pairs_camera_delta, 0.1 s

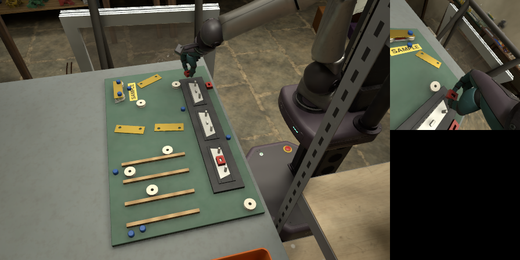R -22 -214 1072, -1 66 75, -54 -63 55, 7, tips 15 32 124, 16 64 125, 7 45 62, -10 43 56, -22 42 51. Base. Camera 737, 1 -66 -75

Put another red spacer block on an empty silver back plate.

position x=+4 y=+8 z=-7 rotation rx=-0.1 ry=-8.8 rz=-9.6 grip=-7 thumb thumb_x=+1 thumb_y=+11 thumb_z=-3 index index_x=+2 index_y=-10 index_z=-3 middle middle_x=+0 middle_y=+0 middle_z=+0 ring ring_x=+0 ring_y=+0 ring_z=+0 little little_x=+0 little_y=+0 little_z=+0
